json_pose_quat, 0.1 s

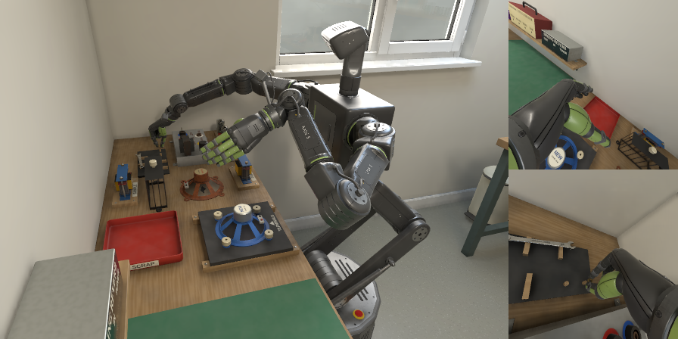R 654 -470 42, 1 0 -100, 88 -47 1, 0, tips 15 36 125, 16 57 126, 7 44 66, -10 41 59, -22 40 54. L 499 172 322, 66 -51 -56, -61 -79 1, 96, tips 15 12 123, 21 -106 124, 4 -106 125, -13 -107 122, -28 -104 102. Base. Camera 625 978 698, -24 -84 -49, -96 27 2
{"right": {"position": [0.654, -0.470, 0.042], "rotation": [0.003, 0.859, 0.512, 0.002], "gripper": 0.000, "thumb": [0.015, 0.036, 0.125], "index": [0.016, 0.057, 0.126], "middle": [0.007, 0.044, 0.066], "ring": [-0.010, 0.041, 0.059], "little": [-0.022, 0.040, 0.054]}, "left": {"position": [0.499, 0.172, 0.322], "rotation": [0.154, 0.837, -0.281, 0.445], "gripper": 0.096, "thumb": [0.015, 0.012, 0.123], "index": [0.021, -0.106, 0.124], "middle": [0.004, -0.106, 0.125], "ring": [-0.013, -0.107, 0.122], "little": [-0.028, -0.104, 0.102]}, "base": [0.000, 0.000, 0.000]}

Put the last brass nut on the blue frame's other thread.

{"right": {"position": [0.654, -0.470, 0.068], "rotation": [0.064, 0.856, 0.511, 0.045], "thumb": [0.015, 0.043, 0.123], "index": [0.017, 0.049, 0.124], "ring": [-0.010, 0.040, 0.060], "little": [-0.021, 0.040, 0.054]}, "left": {"rotation": [0.153, 0.836, -0.281, 0.445]}}
